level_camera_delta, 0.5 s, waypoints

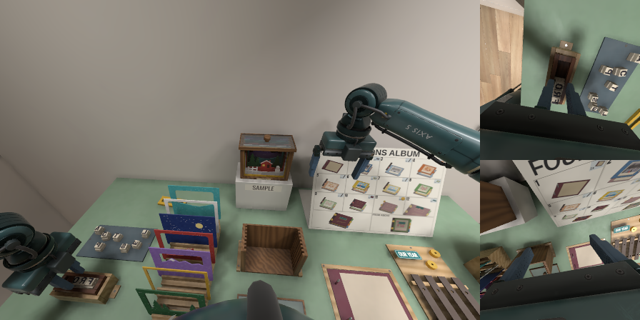R 268 340 377, 0 100 0, 99 0 -10, 110. L -421 507 170, 0 100 1, 7 -1 100, 24. Base. Camera 591, 0 61 79, 100 0 0

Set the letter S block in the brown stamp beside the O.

R500500500 L536493578500497501500 B500500500
